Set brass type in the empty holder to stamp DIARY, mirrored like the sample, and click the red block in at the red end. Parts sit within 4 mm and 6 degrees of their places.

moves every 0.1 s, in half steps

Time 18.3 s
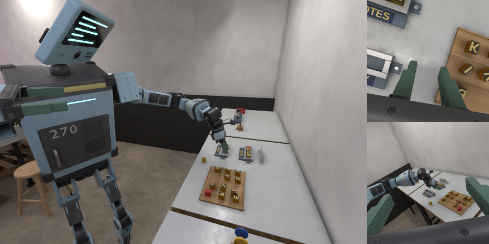C521 R429522354582507557556513418110e334576314 L555625456534594489468501405033e488569520

L468504503508574519500
L468502505512574519500
L469502509515574515500
L469502511515576513500
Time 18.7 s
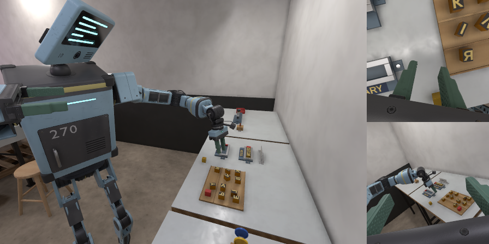C521 R429522354582507557556513418110e334576314 L548626457513598485423501436033e488565521

L471502510517576513500
L471504510521576510500
L473502510521576506500
L473502512520576502500
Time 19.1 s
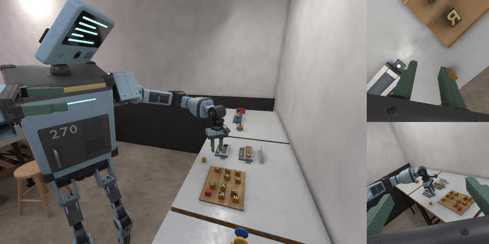C521 R429522354582507557556513418110e334576314 L542626459501600495401500488033e490566519

L473502514522576498500
L477502514522574496500
L479502512522574494500
L479502512521574492500
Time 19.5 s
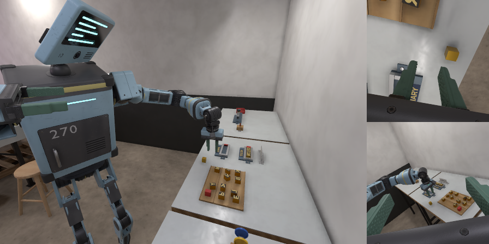C521 R429522354582507557556513418110e334576314 L537627462505599510410500543033e490564519

L481502512519574488500
L481502510517576487500
L481502510515576485500
L483504507513574483500
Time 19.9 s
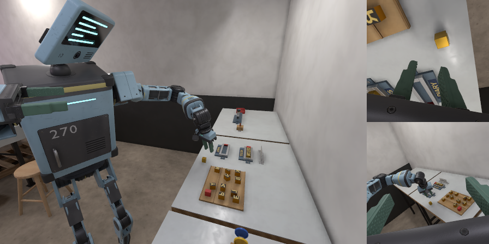C521 R429522354582507557556513418110e334576314 L533627464523596514447500585033e489558523

L482506505509574481500
L482508501507574481500
L482508501504570480500
L482510499500566480500
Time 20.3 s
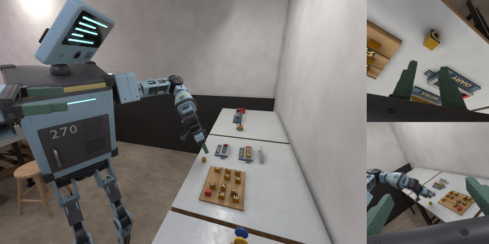C521 R429522354582507557556513418110e334576314 L529629465542591501499500600033e486544529

L484512499499558484500
L488516497497546488500
L492520497497532492500
L494522498498520494500
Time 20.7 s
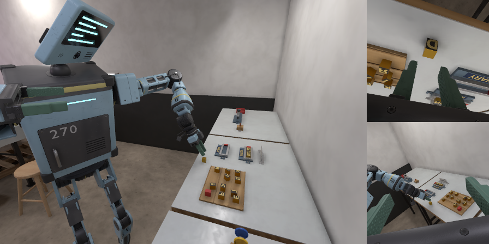C521 R429522354582507557556513418110e334576314 L527633464547587485530500595033e485535530

L498514500500510496500
L498504500500502500500
L500500500
hold
L502502500500500500500
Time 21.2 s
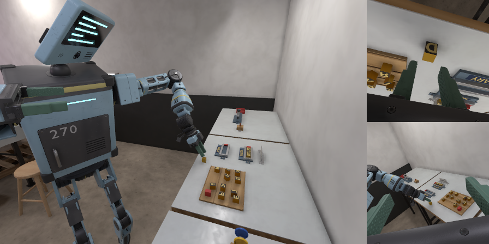C521 R429522354582507557556513418110e334576314 L526634464547587484532500595033e485536530

L504512500500504500500
L506524500500508500500
L506528502
L502526500
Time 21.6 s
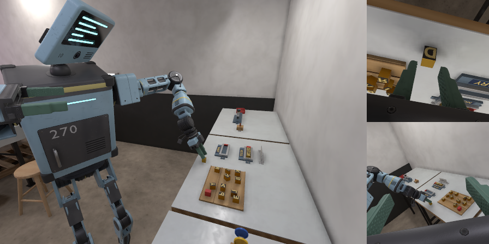C521 R429522354582507557556513418110e334576314 L528638464547587482535500594033e485539530

L500520500
L500512500
hold
L500502500
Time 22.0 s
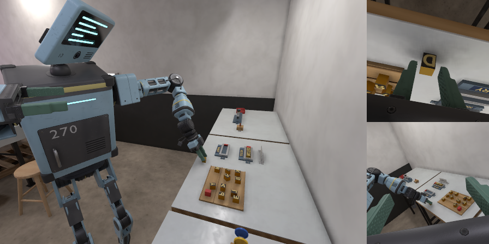C521 R429522354582507557556513418110e334576314 L527641464547587482535500594033e486542529

L500500500500500500477
L500500500
hold
hold
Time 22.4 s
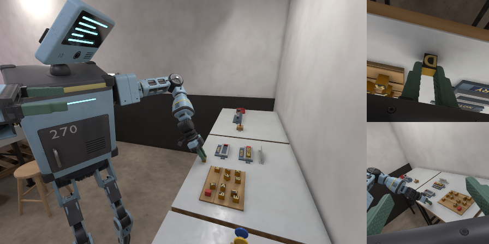C521 R429522354582507557556513418110e334576314 L527641464547587482535500594019e486542529

hold
hold
L500486500
L500472500
L500460500
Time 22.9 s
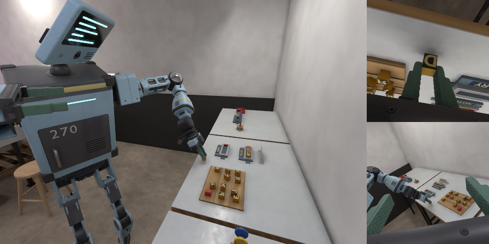C521 R429522354582507557556513418110e334576314 L527637464547587482535500594019e485539530

L500456502500498500500
L502460504503488508500
L506470505506472520500
L509480507506456530500
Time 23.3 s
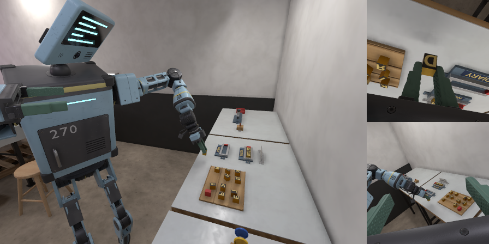C521 R429522354582507557556513418110e334576314 L528629465540591491521500598019e485534529

L507488507505446538500
L507492507501442542500
L506494505496440545500
L504496502492438545500
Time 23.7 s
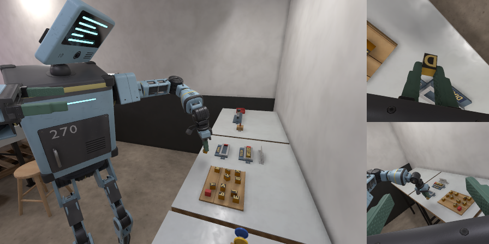C521 R429522354582507557556513418110e334576314 L530628467511599502477501597019e487545528

L506496498487438543500
L508498497481438540500
L510498497477438538500
L511498493473438534500
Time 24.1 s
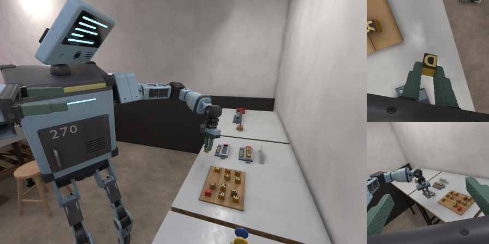C521 R429522354582507557556513418110e334576314 L532627466483597485435500576019e488553526

L513500491468438531500
L515500491466438527500
L517500491464438523500
L519504490461440519500
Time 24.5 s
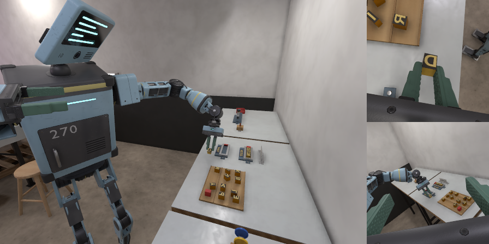C521 R429522354582507557556513418110e334576314 L535627464480585452408500539019e487549528

L521506490461444513500
L523512492462446507500
L524518494464448505500
L522526496468454503500
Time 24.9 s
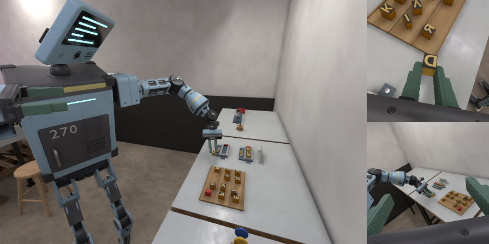C521 R429522354582507557556513418110e334576314 L540631463500568427400500500019e486544529

L518536497472462500500
L514540497480472500500
L508536499490486499500
L504530500496494498500
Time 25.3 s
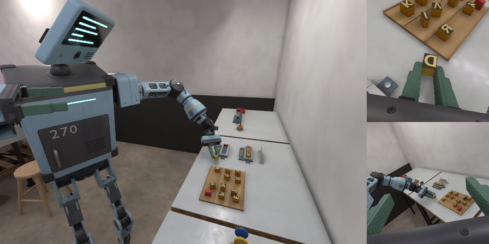C521 R429522354582507557556513418110e334576314 L543639463514559420401500483019e486551529

L500526498
L498520498
L500512500
L500508500
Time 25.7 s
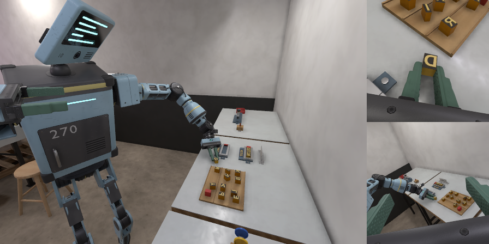C521 R429522354582507557556513418110e334576314 L542643462514559420402500482019e485556529

L500504500
L500502500500500500514
L500500500
hold
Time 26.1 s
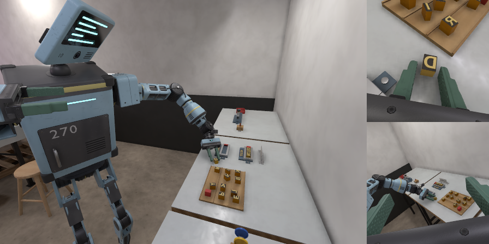C521 R429522354582507557556513418110e334576314 L542643462514559420402500482033e485556529

hold
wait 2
L500486500
L500472500502502500500
L498458498506512502500
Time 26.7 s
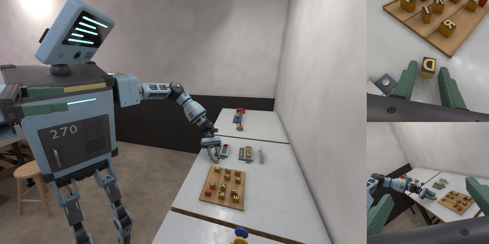C521 R429522354582507557556513418110e334576314 L543640462514559421401501483033e485553529

L494454496512524503500
L494464496520534500500
L494480498524540498500
L494490498526544498500
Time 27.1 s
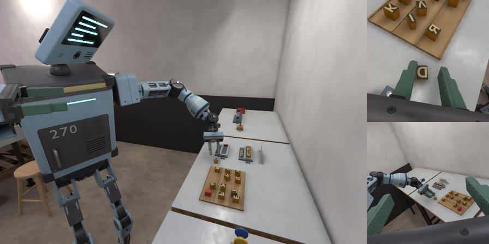C521 R429522354582507557556513418110e334576314 L541633462496569428400501506033e486551528

L496494500532550493500
L496498502535556489500e518540468
L498500502537562485500
L500502502536566479500
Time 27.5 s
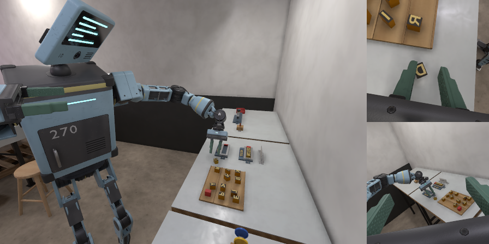C521 R429522354582507557556513418110e334576314 L540632462476585453411501546033e489559522

L502506502536568475500
L504506502532568471500
L506506502527566468500
L506506500521562466500
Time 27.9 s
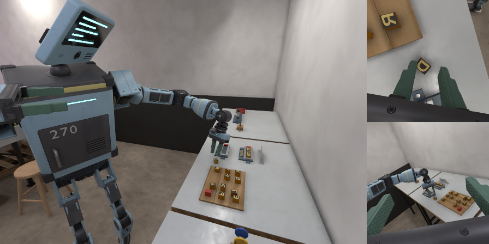C521 R429522354582507557556513418110e334576314 L541633462480597486444500583033e493563515

L508506497516554471500
L508506497512544475500
L506508498506532479500
L504508498503524486500
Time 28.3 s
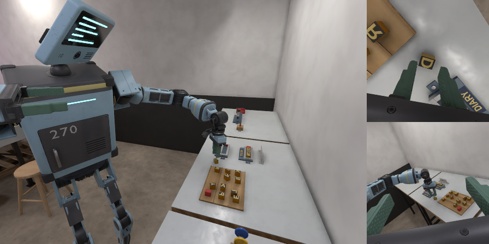C521 R429522354582507557556513418110e334576314 L543634461497600499476500597033e492562516

L502506498501514492500
hold
hold
L500514502
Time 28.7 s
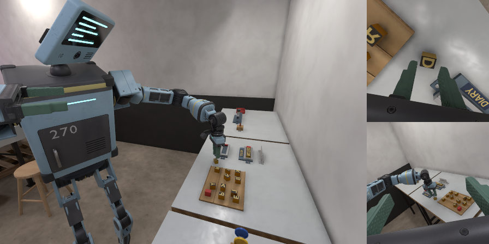C521 R429522354582507557556513418110e334576314 L543635461500600500482500598033e492562516

L502526502
L500530502
L500526500
L500520500
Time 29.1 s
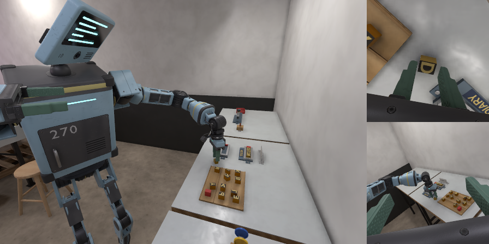C521 R429522354582507557556513418110e334576314 L543641461500600500482500598033e492565515

L500512500
L500506500
hold
hold
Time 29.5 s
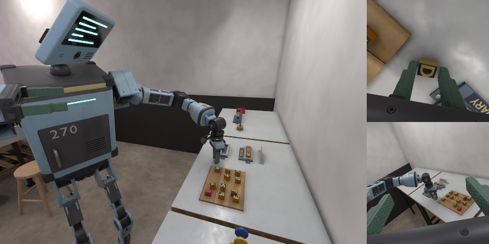C521 R429522354582507557556513418110e334576314 L543642461500600500482500598033e492565515

L500500500500500500482
hold
hold
hold
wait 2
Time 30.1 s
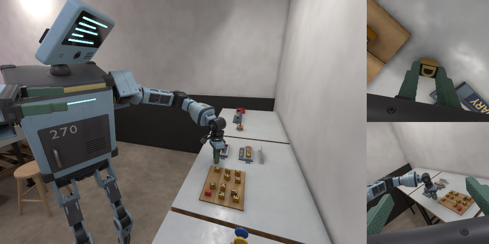C521 R429522354582507557556513418110e334576314 L543642461500600500482500598024e492565515

L500486500
L500470500
L502454500
L502446502500498500500
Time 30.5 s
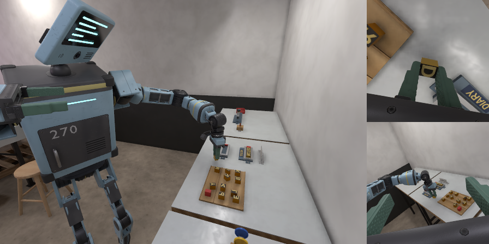C521 R429522354582507557556513418110e334576314 L543635461500600500481500598024e492563516

L507452509500486500500
L514466519500470502500
L525480530500454502500
L529488538500440500500
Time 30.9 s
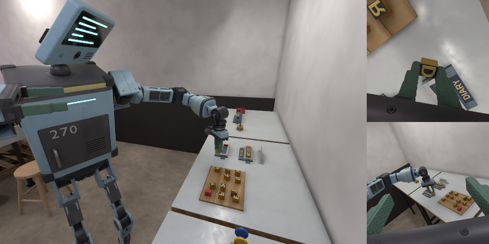C521 R429522354582507557556513418110e334576314 L547629466500600500456500590024e492560518

L532496544500434500500
L534500545500432500500
L533504541500434500500
L531508538500440500500
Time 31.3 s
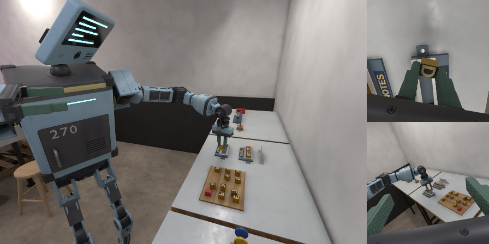C521 R429522354582507557556513418110e334576314 L554629476500600500419500558024e492559518

L525516530500450500500
L520522524500460500500
L511526515500474500500
L507524507500488500500
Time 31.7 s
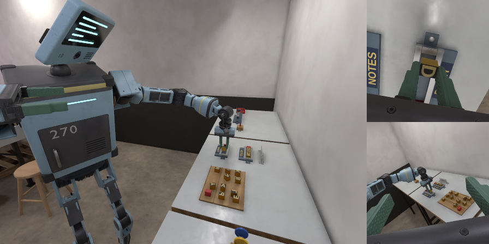C521 R429522354582507557556513418110e334576314 L558634480500600500406500535024e492561517

L502514504500496500500
hold
hold
hold
L500502500
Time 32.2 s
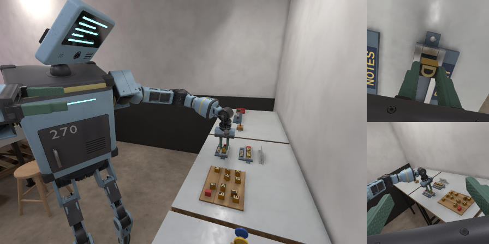C521 R429522354582507557556513418110e334576314 L558635480500600500406500534024e492562516

L500506500
L500510500
L500510500
L500510500
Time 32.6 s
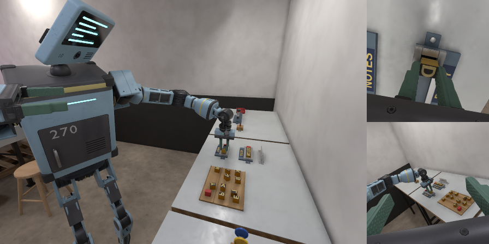C521 R429522354582507557556513418110e334576314 L558637481500600500406500534024e492563516

L500510498
L500510498
L498510498
L498512498
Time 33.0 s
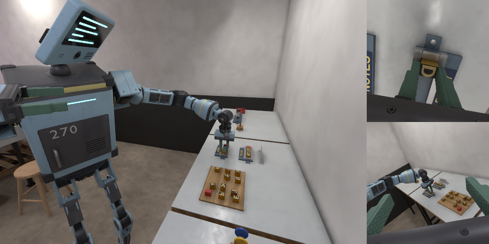C521 R429522354582507557556513418110e334576314 L558640480500600500406500534024e492564515

L498510496
L498506498
L498504498500500500512
hold
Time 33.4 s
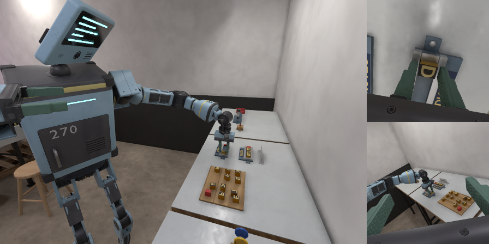C521 R429522354582507557556513418110e334576314 L557641480500600500406500534036e492565515

hold
hold
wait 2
L500486500
L500472498500498500496
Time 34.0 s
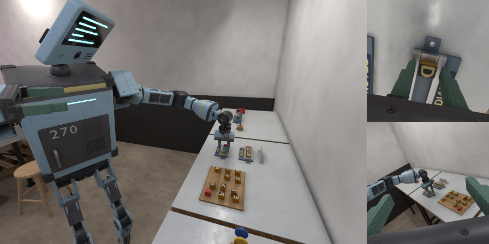C521 R429522354582507557556513418110e334576314 L558639480500600500406500534036e492564515

L499462490496486500500
L496462480492470503500
L497468466486452503500
L494478454484438503500
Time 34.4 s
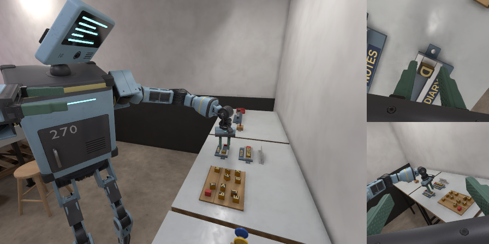C521 R429522354582507557556513418110e334576314 L557632474500600493400500508032e492562517

L494486450482430501500
L498490450480426498500
L498492450480426496500
L498494450481426493500
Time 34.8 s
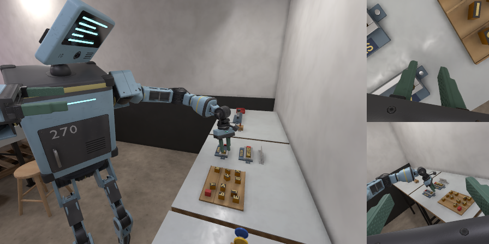C521 R429522354582507557556513418110e334576314 L556630463510598481411500455032e491560519

L500498450483426489500
L500498454485426487500
L500498456487426487500e502498498
L501498458487428487500
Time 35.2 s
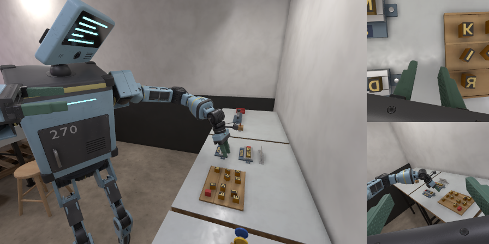C521 R429522354582507557556513418110e334576314 L556629453530594482447501415032e491559520

L501498458489428485500
L501500460493426483500
L501500460496424480500
L499500460498424480500
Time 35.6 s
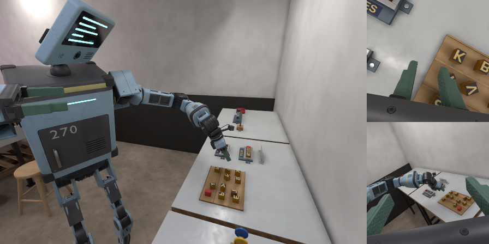C521 R429522354582507557556513418110e334576313 L556629444548588500499500400032e493567513

L499500464501428482500
L497502468503432484500
L496504472505442486500
L494508476505452490500e506526425
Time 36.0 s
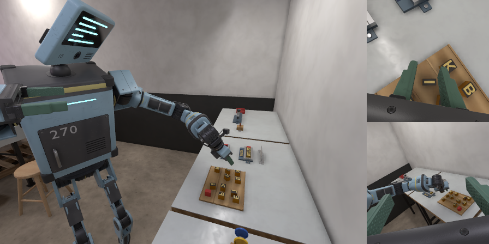C521 R429522354582507557556513418110e334576313 L556630437552581526544500410032e495579495

L497510484505464492500e507506443
L497512490504476494500e507496461
L498510496502488498500e504496480
hold
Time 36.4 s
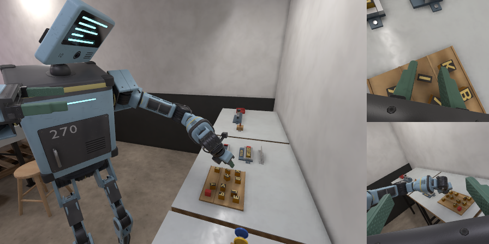C521 R429522354582507557556513418110e334576314 L555632436550579536558500418032e496580486

hold
hold
L502508500
L502518500e502498498
L502522500e502496498
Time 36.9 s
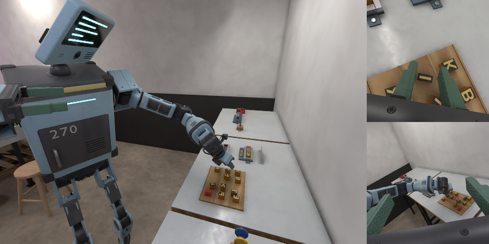C521 R429522354582507557556513418110e334576314 L555634436550579535558500418032e496580486

L502520500e502496498
L500520498
L500518500
L500512500
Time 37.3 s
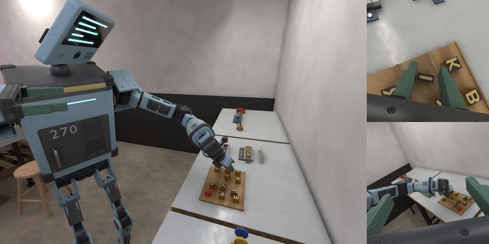C521 R429522354582507557556513418110e334576314 L556638436550579535558500418032e496580485

L500510500
hold
hold
L500500500500500500482
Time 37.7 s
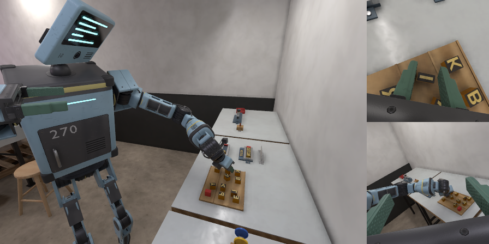C521 R429522354582507557556513418110e334576314 L556639436550579535558500418032e496580484

hold
hold
hold
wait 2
L498486500
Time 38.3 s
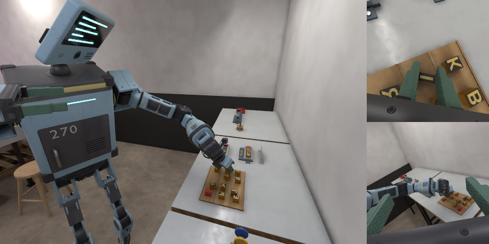C521 R429522354582507557556513418110e334576314 L555639436550579535558500418024e496580484

L498472500
L500460500
L502456504
L503460518500494500500
